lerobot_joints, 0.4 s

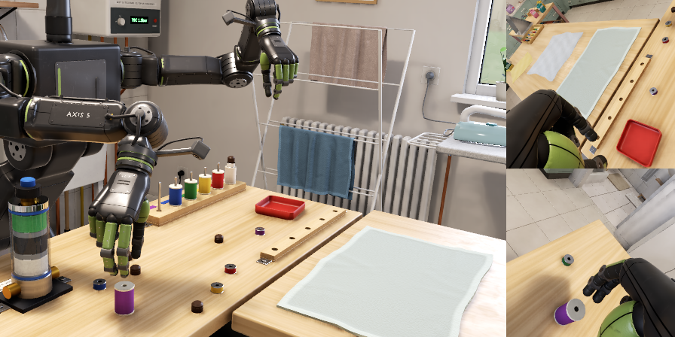R joints 87 39 -86 65 50 -95 94, 622 -386 83, -1 0 -100, 34 -94 -1, 50, tips 15 14 124, 24 79 125, 7 79 126, -10 40 66, -21 39 59. L joints 89 48 -52 96 81 -92 16, 521 220 283, 0 0 -100, -88 47 0, 8, tips 15 -30 125, 16 -64 126, 6 -43 74, -10 -40 66, -21 -39 59. Torso joints 391. Base. Camera 1218 -1018 476, -49 83 -26, 85 53 6
{"right_j1.pos": 86.7, "right_j2.pos": 39.1, "right_j3.pos": -85.5, "right_j4.pos": 65.1, "right_j5.pos": 50.0, "right_j6.pos": -94.7, "right_j7.pos": 94.2, "right_grip.pos": 53, "right_thumb_x.pos": 14.8, "right_thumb_y.pos": 13.9, "right_thumb_z.pos": 124.4, "right_index_x.pos": 24.2, "right_index_y.pos": 79.3, "right_index_z.pos": 125.2, "right_middle_x.pos": 6.6, "right_middle_y.pos": 79.4, "right_middle_z.pos": 125.5, "right_ring_x.pos": -9.9, "right_ring_y.pos": 39.8, "right_ring_z.pos": 65.7, "right_little_x.pos": -21.1, "right_little_y.pos": 38.7, "right_little_z.pos": 59.4, "left_j1.pos": 89.4, "left_j2.pos": 47.9, "left_j3.pos": -51.9, "left_j4.pos": 95.5, "left_j5.pos": 81.5, "left_j6.pos": -92.2, "left_j7.pos": 16.1, "left_grip.pos": 9, "left_thumb_x.pos": 15.0, "left_thumb_y.pos": -30.3, "left_thumb_z.pos": 124.5, "left_index_x.pos": 15.6, "left_index_y.pos": -64.1, "left_index_z.pos": 126.0, "left_middle_x.pos": 6.3, "left_middle_y.pos": -43.0, "left_middle_z.pos": 73.7, "left_ring_x.pos": -10.1, "left_ring_y.pos": -40.0, "left_ring_z.pos": 65.8, "left_little_x.pos": -21.1, "left_little_y.pos": -39.2, "left_little_z.pos": 59.4, "t1.pos": 391.5, "forward.pos": 0.0, "left.pos": 0.0, "turn_left.pos": 0.0}

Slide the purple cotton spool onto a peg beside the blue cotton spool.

{"right_j1.pos": 85.7, "right_j2.pos": 34.6, "right_j3.pos": -85.2, "right_j4.pos": 54.9, "right_j5.pos": 48.9, "right_j6.pos": -95.8, "right_j7.pos": 97.9, "right_grip.pos": 53, "right_thumb_x.pos": 14.9, "right_thumb_y.pos": 14.0, "right_thumb_z.pos": 124.4, "right_index_x.pos": 24.2, "right_index_y.pos": 79.9, "right_index_z.pos": 125.1, "right_middle_x.pos": 6.6, "right_middle_y.pos": 79.4, "right_middle_z.pos": 125.5, "right_ring_x.pos": -10.0, "right_ring_y.pos": 39.9, "right_ring_z.pos": 65.3, "right_little_x.pos": -20.8, "right_little_y.pos": 38.8, "right_little_z.pos": 59.4, "left_j1.pos": 89.5, "left_j2.pos": 47.9, "left_j3.pos": -51.9, "left_j4.pos": 95.6, "left_j5.pos": 81.5, "left_j6.pos": -92.2, "left_j7.pos": 16.2, "left_grip.pos": 9, "left_thumb_x.pos": 15.0, "left_thumb_y.pos": -30.3, "left_thumb_z.pos": 124.7, "left_index_x.pos": 15.3, "left_index_y.pos": -64.2, "left_index_z.pos": 125.6, "left_middle_x.pos": 6.2, "left_middle_y.pos": -43.1, "left_middle_z.pos": 73.9, "left_ring_x.pos": -10.2, "left_ring_y.pos": -39.8, "left_ring_z.pos": 65.7, "left_little_x.pos": -21.1, "left_little_y.pos": -39.2, "left_little_z.pos": 58.7, "t1.pos": 391.5, "forward.pos": 0.0, "left.pos": 0.0, "turn_left.pos": 0.0}
